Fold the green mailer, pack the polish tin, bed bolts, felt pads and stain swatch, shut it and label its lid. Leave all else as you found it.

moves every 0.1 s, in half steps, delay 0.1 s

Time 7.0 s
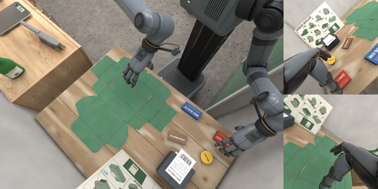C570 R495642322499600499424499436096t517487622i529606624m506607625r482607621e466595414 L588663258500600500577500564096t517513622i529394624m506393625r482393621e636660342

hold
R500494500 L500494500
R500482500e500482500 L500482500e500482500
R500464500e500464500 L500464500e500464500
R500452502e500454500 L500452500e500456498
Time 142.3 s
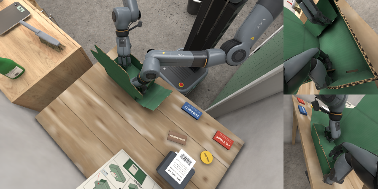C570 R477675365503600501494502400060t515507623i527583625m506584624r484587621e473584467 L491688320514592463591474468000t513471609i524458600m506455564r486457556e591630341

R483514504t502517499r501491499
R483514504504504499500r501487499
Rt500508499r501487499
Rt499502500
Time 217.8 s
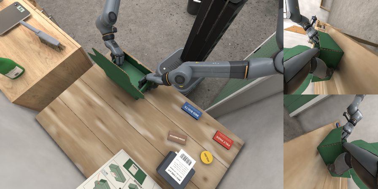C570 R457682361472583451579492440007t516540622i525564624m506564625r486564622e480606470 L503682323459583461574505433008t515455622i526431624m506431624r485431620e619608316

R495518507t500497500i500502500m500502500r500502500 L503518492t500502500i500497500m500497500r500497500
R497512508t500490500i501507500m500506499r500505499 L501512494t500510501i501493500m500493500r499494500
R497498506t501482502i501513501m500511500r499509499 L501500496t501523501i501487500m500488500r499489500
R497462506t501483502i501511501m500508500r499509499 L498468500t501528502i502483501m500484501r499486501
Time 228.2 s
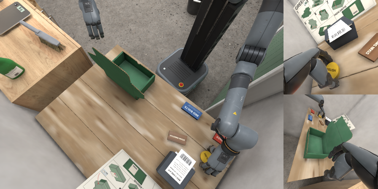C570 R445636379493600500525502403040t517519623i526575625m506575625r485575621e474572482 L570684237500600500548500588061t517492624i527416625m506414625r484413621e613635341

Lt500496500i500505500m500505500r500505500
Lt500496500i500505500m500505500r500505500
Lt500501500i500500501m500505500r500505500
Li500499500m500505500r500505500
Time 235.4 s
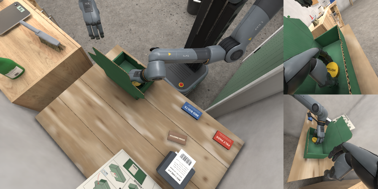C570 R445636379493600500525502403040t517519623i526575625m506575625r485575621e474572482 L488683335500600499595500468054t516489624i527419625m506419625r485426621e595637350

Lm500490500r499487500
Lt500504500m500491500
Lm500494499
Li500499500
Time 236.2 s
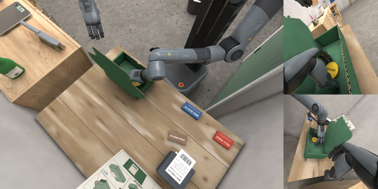C570 R445636379493600500525502403040t517519623i526575625m506575625r485575621e474572482 L488683335500600499595500468067t516495624i527412625m506410624r484412621e595637350

L500482500t500501500i500498500m500500501r500498500
L502440500m500499500
L504404501i500499500m500499500
L510394497502498500500
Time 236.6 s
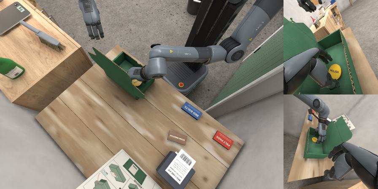C570 R445636379493600500525502403040t517519623i526575625m506575625r485575621e474572482 L488675335500600499595500468068t516495624i527411625m506411625r484411621e595636349

L528406490502490498500
L556434474500476498500
L581462459500466500500
L594484451500460500500
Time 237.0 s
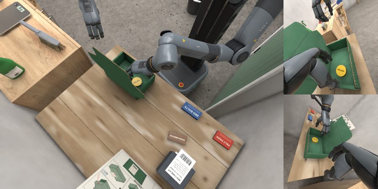C570 R444636379493600500525502403040t517519623i526575625m506575625r485575621e474572482 L499657330499600500599501484068t516495624i527411625m506411624r484410621e604638347

L598498451500458498500
L598504451502458498500e572522533
L598504449500458498500
L596506449500458498500
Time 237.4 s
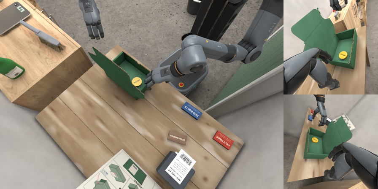C570 R445636379493600500525502403040t517519623i526575625m506575625r485575621e474572482 L520656320499600500599501515068t516495624i527411625m506411624r484410621e620642353

L596508447500456498500
L593510445500454498500
L591514440500452498500
L587518440500450500500
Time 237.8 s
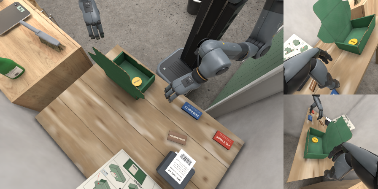C570 R445636379493600500525502403040t517519623i526575625m506575625r485575621e474572482 L538658309500600501590500543068t516495624i527411625m506411624r484410621e630643359

L587522440498450498500
L583532441498452498500
L568542451500460500500
L538550473500478500500
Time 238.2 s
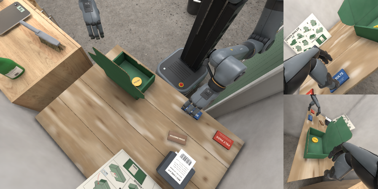C570 R445636379493600500525502403040t517519623i526575625m506575625r485575621e474572482 L556664296500600501569500572068t516495624i527411625m506411624r484410621e637644367

L513544492
L502524498498500498500
L500508500
hold
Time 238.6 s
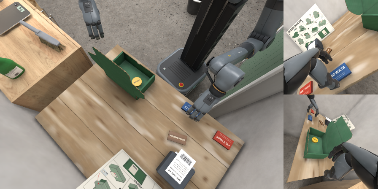C570 R445636379493600500525502403040t517519623i526575625m506575625r485575621e474572482 L559671294500600500565500576068t516495624i527411625m506411624r484410621e639645371

hold
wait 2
L498500502
hold
hold
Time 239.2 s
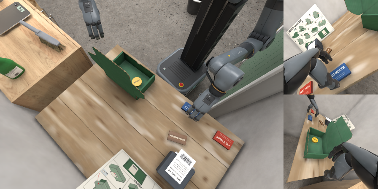C570 R445636379493600500525502403040t517519623i526575625m506575625r485575621e474572482 L558671294500600500565500576068t516495624i527411625m506411624r484410621e638645371

hold
L498522502
L497546504
L497556504
L498550502
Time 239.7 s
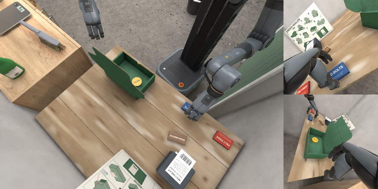C570 R445636379493600500525502403040t517519623i526575625m506575625r485575621e474572482 L558676294500600500565500576068t516495624i527411625m506411624r484410621e639645372

L500530500
hold
hold
hold
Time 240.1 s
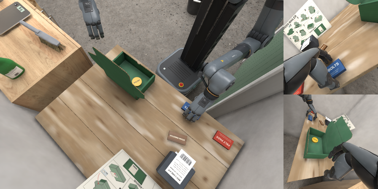C570 R445636379493600500525502403040t517519623i526575625m506575625r485575621e474572482 L558683295500600500565500576068t516495624i527411625m506411624r484410621e638645373

L500502500
L500508500
L500510500
L500510500
L500508500
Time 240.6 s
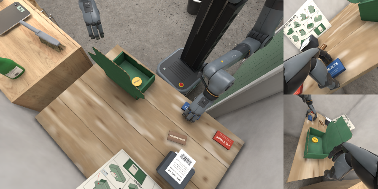C570 R445636379493600500525502403040t517519623i526575625m506575625r485575621e474572482 L558684295500600500565500576068t516495624i527411625m506411624r484410621e638645374

L500500500
hold
L500500500
hold
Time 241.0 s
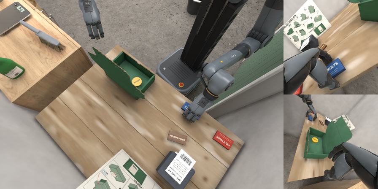C570 R445636379493600500525502403040t517519623i526575625m506575625r485575621e474572482 L558684294500600500565500576068t516495624i527411625m506411624r484410621e638645374

hold
hold
Lt501497500i500504500m500504500r500503500
Lt501496500i500505500m500505500r500504500
Li500505500r500504500
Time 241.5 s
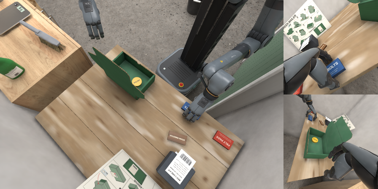C570 R445636379493600500525502403040t517519623i526575625m506575625r485575621e474572482 L558684295500600500565500576066t517494624i527413625m506412624r484412621e638645374

Lt500496500i500505500m500505500r500505500
Lt500496500i500505500m500505500r500505500
Lt500496500i500505500m500505500r500505500
Lt500496500i500505500m500505500r500505500
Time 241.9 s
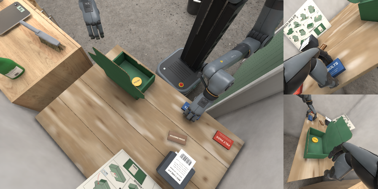C570 R445636379493600500525502403040t517519623i526575625m506575625r485575621e474572482 L558684295500600500565500576054t517489624i527419625m506418624r484418621e638645374

Lt500496500i500505500m500505500r500505500
Lt500496500i500505500m500505500r500505500
Lt500496500i500505500m500505500r500505500
Lt500496500i500505500m500505500r500505500
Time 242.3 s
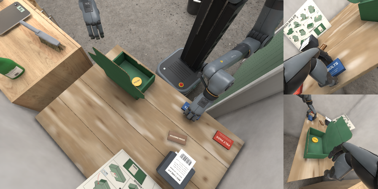C570 R445636379493600500525502403040t517519623i526575625m506575625r485575621e474572482 L558684295500600500565500576046t517485624i526423625m506424624r485423621e638645374

Lt500496500i500505500m500505500r500505500
Lt500501500i500505500m500499500r500506500
Lt500495499i500503499m500501499r500501500
Lt500486498i500506499m500503499r500502499
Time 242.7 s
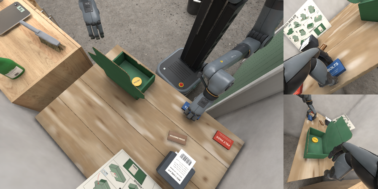C570 R445636379493600500525502403040t517519623i526575625m506575625r485575621e474572482 L558684295500600500565500576043t517486624i526426625m506426625r485428622e638645374

Lt501478496i499509498m500506499r500503499
Lt501479496i499510498r500503499
Lt501479496i499511498m500507499
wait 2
L500454500
L500410502
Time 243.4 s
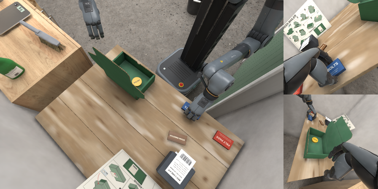C570 R445636379493600500525502403040t517519623i526575625m506575625r485575621e474572482 L558684295500600500565500576040t517483624i526427625m506427625r485427621e638645374

L489392505500506500500
L476398515500518500500
L453424530500536500500
L433452543502552500500
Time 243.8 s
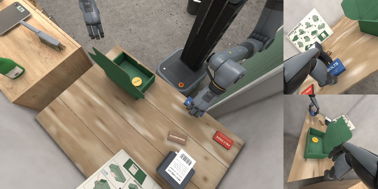C570 R445636379493600500525502403040t517519623i526575625m506575625r485575621e474572482 L556664296500600500569500572040t517483624i526427625m506427625r485427621e637644368

L422472551502562500500
L417482555500564500500
L413490556500558500500
L411492558502550502500
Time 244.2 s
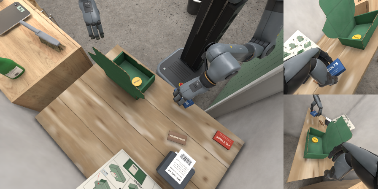C570 R445636379493600500525502403040t517519623i526575625m506575625r485575621e474572482 L540657307501600500593499537040t517483624i526427625m506427625r485427621e633642357

L409494560502540502500
L409496560500530502500
L409498560500524502500
L409500560502522502500
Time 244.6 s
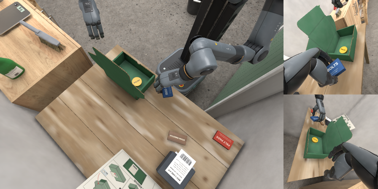C570 R445636379493600500525502403040t517519623i526575625m506575625r485575621e474572482 L521656320501600500600499507040t517483624i526427625m506427625r485427621e621641350

L409500560502520500500e426492497
L411500558500520500500e425490501
L411498560500522502500
L409498560500522502500
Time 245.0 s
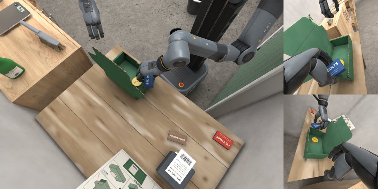C570 R445636379493600500525502403040t517519623i526575625m506575625r485575621e474572482 L501657332501600501600499491040t517483624i526427625m506427625r485427621e605639349

L409500560500520502500
L411504558500520502500e431466486
L422526551500518502500e447462476
L438554540500514502500e460468486
